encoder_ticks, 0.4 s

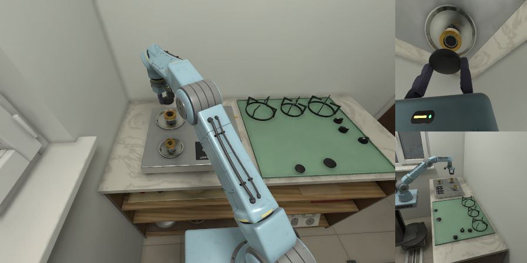R joints -27 55 0 45 -29 97 -48, 667 304 1060, -1 0 -100, -70 71 0, 56. Torso joints 555. Base. Camera 20 180 1542, 68 -4 -73, -5 -100 0
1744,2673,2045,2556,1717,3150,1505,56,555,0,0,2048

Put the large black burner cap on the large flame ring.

1748,2685,2054,2621,1750,3050,1550,47,555,0,0,2048
